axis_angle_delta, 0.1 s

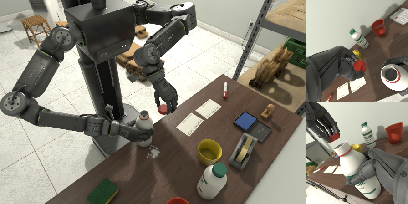R 509 -129 910, -2 92 -38, 100 2 0, 64, tips 14 1 106, 17 80 107, 4 76 105, -11 77 102, -24 78 91. L 553 -75 1014, 0 0 -100, -100 -8 0, 31, tips 13 -19 104, 17 -63 105, 2 -63 105, -10 -57 102, -23 -59 92. Camera 862 -411 1536, -50 46 -73, 67 74 1

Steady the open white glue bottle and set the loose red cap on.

right position: 0.0 0.0 0.0; gripper: 4.9; thumb: -0.3 2.8 -0.1; index: 0.0 -1.1 0.2; middle: 0.0 -1.3 -0.1; ring: 0.0 -0.8 0.0; little: 0.0 0.0 0.0
left position: -2.4 -3.3 0.9; rotation: 0.03 0.01 1.00 11.1; gripper: 1.7; thumb: 0.2 -2.9 -1.0; index: 0.0 1.8 -0.4; middle: 0.1 1.1 -0.3; ring: 0.0 0.0 0.0; little: 0.0 -0.1 0.0
